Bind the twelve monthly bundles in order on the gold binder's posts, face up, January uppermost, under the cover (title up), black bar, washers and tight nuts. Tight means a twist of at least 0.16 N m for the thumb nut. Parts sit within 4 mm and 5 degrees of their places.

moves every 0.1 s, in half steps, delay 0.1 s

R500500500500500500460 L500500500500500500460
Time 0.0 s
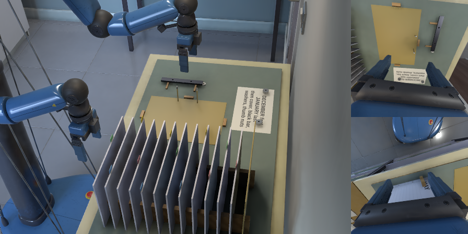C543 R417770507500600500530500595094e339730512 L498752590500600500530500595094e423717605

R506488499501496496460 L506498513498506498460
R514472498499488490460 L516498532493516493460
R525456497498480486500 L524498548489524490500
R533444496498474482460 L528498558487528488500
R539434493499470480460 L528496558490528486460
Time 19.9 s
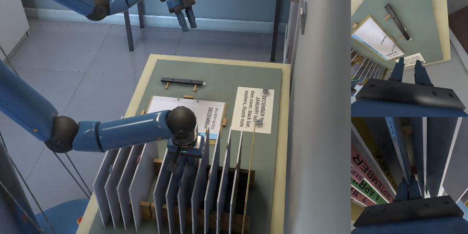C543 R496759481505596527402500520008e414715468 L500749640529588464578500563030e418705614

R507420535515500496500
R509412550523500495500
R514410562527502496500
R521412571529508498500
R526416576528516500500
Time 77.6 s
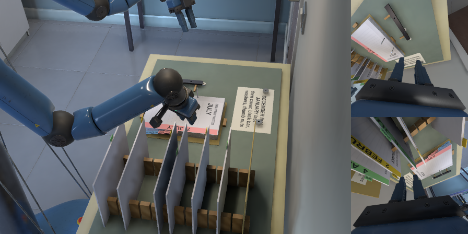C543 R496742504519590540416494554021e410717474 L500749640529588464578500563030e418705614

R472508436497462494500
R475514448497464495500
R477518463494468497500
R485522478492482499500
R495524489492494499500
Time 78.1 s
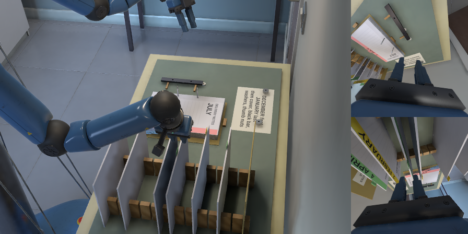C543 R489745488509590542403499523021e408719468 L500749640529588464578500563030e418705614

R499514496
hold
R500500500
hold
R500502498
R499518494496500501500
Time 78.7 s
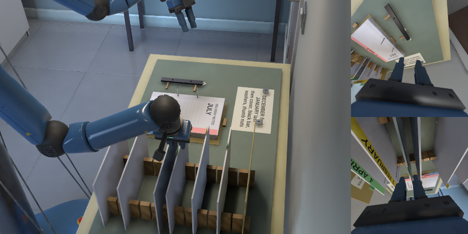C543 R488748486508591539402500520021e407719468 L500749640529588464578500563030e418705614

R497538492490500503500
R496554487485500504500
R496560485485500504500
R498548488488500502500
R497532490492500501500
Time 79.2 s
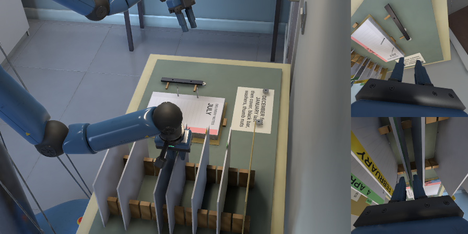C543 R487760483505595530402499520021e406720469 L500749640529588464578500563030e418705614

R499514496496500499500
hold
R500498500
R500498500500500500478
hold
R500500500
